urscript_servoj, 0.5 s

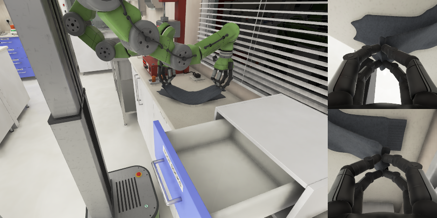R joints -16 39 10 57 130 135 141, 618 -44 990, 0 0 -100, 100 9 0, 0, tips 19 -9 144, 18 7 143, -18 8 143, -18 -7 143. L joints -19 -46 78 79 124 143 -93, 365 100 990, 0 -1 -100, 56 -83 1, 0, tips 18 5 146, 18 -10 147, -18 -7 148, -18 8 148. Torso joints 821. Base. Camera 76 -756 1367, 26 81 -52, 95 -31 -2
servoj([-0.2788, 0.6745, 0.1748, 1.0025, 2.2611, 2.3547, 2.4528]) # right
rq_move(255) # right
set_thumb([0.019, -0.009, 0.144]) # right
set_index([0.018, 0.007, 0.143]) # right
set_middle([-0.018, 0.008, 0.143]) # right
set_ring([-0.018, -0.007, 0.143]) # right
servoj([-0.3283, -0.7946, 1.3555, 1.3763, 2.1630, 2.5009, -1.6249]) # left
rq_move(255) # left
set_thumb([0.018, 0.005, 0.146]) # left
set_index([0.018, -0.010, 0.147]) # left
set_middle([-0.018, -0.007, 0.148]) # left
set_ring([-0.018, 0.008, 0.148]) # left
set_torso([0.821])
set_base([0.000, 0.000, 0.0000])

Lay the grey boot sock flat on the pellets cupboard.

servoj([-0.3480, 0.8860, -0.0579, 0.7566, 2.5197, 1.9260, 2.7772]) # right
set_thumb([0.018, 0.018, 0.126]) # right
set_index([0.018, -0.031, 0.115]) # right
set_middle([-0.018, -0.031, 0.114]) # right
set_ring([-0.018, 0.031, 0.114]) # right
servoj([-0.1690, -0.7142, 1.1515, 1.3749, 2.3148, 2.2747, -1.6266]) # left
set_thumb([0.018, -0.028, 0.122]) # left
set_index([0.018, 0.037, 0.110]) # left
set_middle([-0.018, 0.041, 0.106]) # left
set_ring([-0.018, -0.040, 0.107]) # left
set_base([0.000, 0.000, 0.0003])
